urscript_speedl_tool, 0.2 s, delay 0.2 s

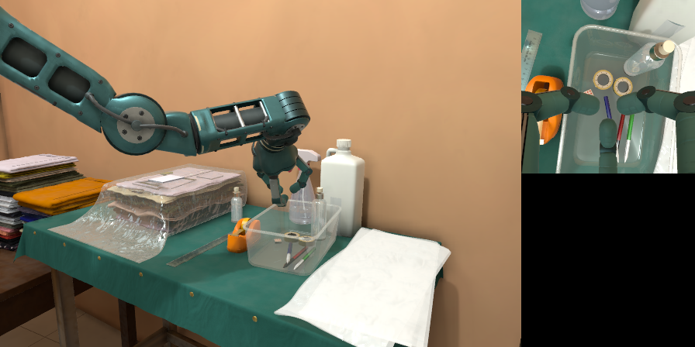R 59 226 839, 26 87 43, 71 13 -69, 20, tips 0 -18 137, 16 9 137, -16 9 137. Camera 351, 0 21 98, 100 0 0

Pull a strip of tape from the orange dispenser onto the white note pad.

speedl(in_tool([0.020, -0.028, 0.014, -0.09, 0.10, -1.22]), a=5)
rq_move(220)
set_thumb([0.000, 0.000, 0.000])
set_index([0.000, 0.000, 0.000])
set_middle([0.000, 0.000, 0.000])
